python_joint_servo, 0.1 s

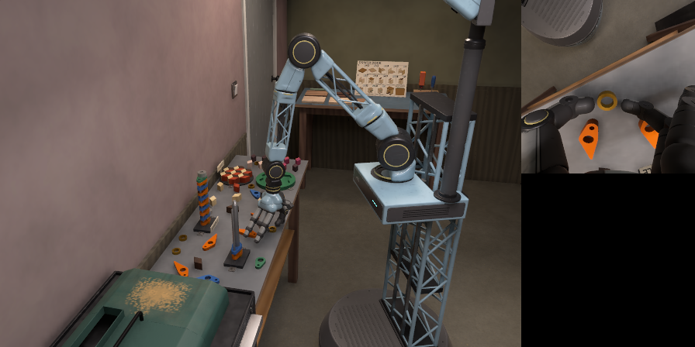R joints 17 39 6 132 -19 8 -33, 520 -81 11, 3 2 -100, 76 65 4, 41, tips 0 -33 157, 30 123 158, 0 31 160, -30 125 157. Torso joints 556. Base. Camera 708 1483 1017, -8 -90 -43, -99 10 -2
arm.servo_j([0.289, 0.684, 0.111, 2.310, -0.330, 0.132, -0.584])
arm.gripper.move(0.041)
arm.move_thumb(0.000, -0.033, 0.157)
arm.move_index(0.030, 0.123, 0.158)
arm.move_middle(0.000, 0.031, 0.160)
arm.move_ring(-0.030, 0.125, 0.157)
torso.move(0.556)
base.move(0.000, 0.000, 0.000)

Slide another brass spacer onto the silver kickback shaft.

arm.servo_j([0.288, 0.684, 0.110, 2.309, -0.330, 0.131, -0.583])
arm.gripper.move(0.038)
arm.move_thumb(0.000, -0.031, 0.157)
arm.move_index(0.030, 0.125, 0.156)
arm.move_middle(0.000, 0.029, 0.160)
arm.move_ring(-0.030, 0.124, 0.157)
